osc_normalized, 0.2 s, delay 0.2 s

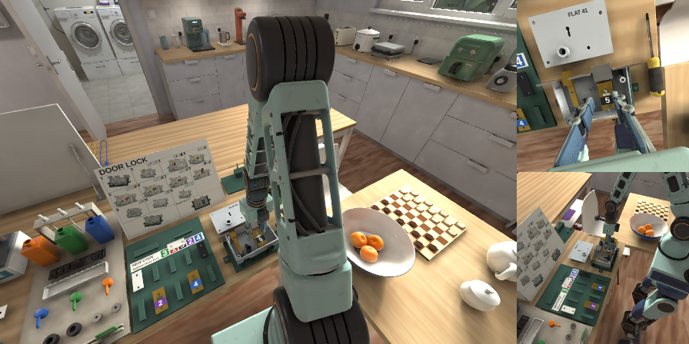R 375 -42 87, 0 0 -100, 18 -98 0, 40. Base. Camera -4 104 771, 67 -27 -69, -37 -93 0

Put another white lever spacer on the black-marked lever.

[0.084, 0.253, 0.004, 0.001, 0.004, 0.314, 0.41, 0.000, 0.000, 0.000]
